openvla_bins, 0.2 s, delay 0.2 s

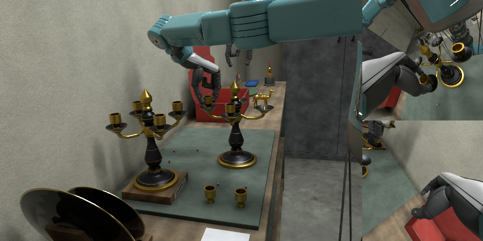R 207 -208 1097, 9 95 30, -100 8 3, 28, tips 15 17 124, 15 76 125, 6 44 74. L 78 -63 875, 10 95 30, -93 20 -32, 11, tips 15 -27 124, 15 -63 126, 6 -45 63. Camera 408, -8 -95 -30

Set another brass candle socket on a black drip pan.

128 128 128 128 128 128 74 128 128 128 128 128 128 128 128 128 127 128 127 127 117 125 31 128 135 130 127 122 130 128 128 128
